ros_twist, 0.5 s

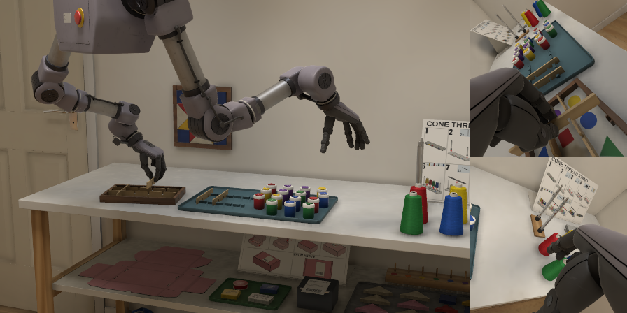R 575 -267 262, 0 0 -100, 100 0 0, 96, tips 15 -12 123, 26 105 124, 5 106 125, -16 106 122, -40 102 103. L 335 402 73, 7 -6 -100, -67 74 -9, 0, tips 14 -41 123, 21 -53 125, 5 -53 125, -12 -43 56, -28 -40 51. Base. Camera -706 -1612 610, 56 81 -20, 82 -57 0

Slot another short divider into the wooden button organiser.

right_twist: {linear: {x: 0.000, y: 0.000, z: 0.000}, angular: {x: 0.00, y: 0.00, z: 0.00}}
right_gripper: {position: 0.096}
right_thumb: {thumb_x: 0.000, thumb_y: 0.000, thumb_z: 0.000}
right_index: {index_x: 0.000, index_y: 0.000, index_z: 0.000}
right_middle: {middle_x: 0.000, middle_y: 0.000, middle_z: 0.000}
right_ring: {ring_x: 0.000, ring_y: 0.000, ring_z: 0.000}
right_little: {little_x: 0.000, little_y: 0.000, little_z: 0.000}
left_twist: {linear: {x: -0.082, y: 0.085, z: -0.027}, angular: {x: -0.01, y: 0.01, z: 0.05}}
left_gripper: {position: 0.000}
left_thumb: {thumb_x: 0.000, thumb_y: 0.000, thumb_z: 0.000}
left_index: {index_x: 0.000, index_y: 0.000, index_z: 0.000}
left_middle: {middle_x: 0.000, middle_y: 0.000, middle_z: 0.000}
left_ring: {ring_x: 0.000, ring_y: 0.000, ring_z: 0.000}
left_little: {little_x: 0.000, little_y: 0.000, little_z: 0.000}
cmd_vel: {linear: {x: 0.000, y: 0.000}, angular: {z: 0.000}}
